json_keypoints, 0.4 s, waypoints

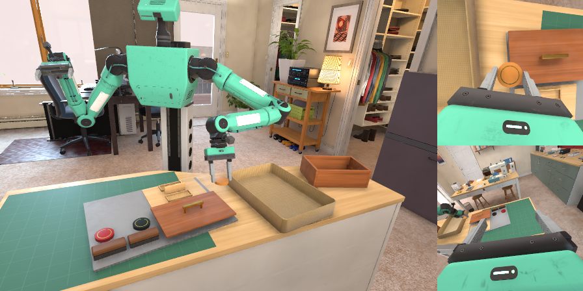R 412 -347 1153, 78 57 -27, 57 -82 -8, 110. L 500 424 830, 35 20 -92, 50 -86 0, 55. Base. Camera 1338 579 1293, -91 -19 -36, -22 97 5
{"right": {"points": [319.1, -415.4, 1186.3, 375.4, -294.3, 1158.5, 449.3, -400.7, 1148.2]}, "left": {"points": [458.7, 400.2, 939.7, 519.3, 391.6, 829.8, 481.3, 456.5, 829.6]}, "base": [0.0, 0.0, 0.000]}

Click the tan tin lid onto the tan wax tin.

{"right": {"points": [318.9, -415.0, 1186.6, 375.3, -293.9, 1158.7, 449.1, -400.4, 1148.3]}, "left": {"points": [378.1, 515.7, 960.0, 434.0, 529.4, 849.8, 385.6, 572.8, 849.8]}}
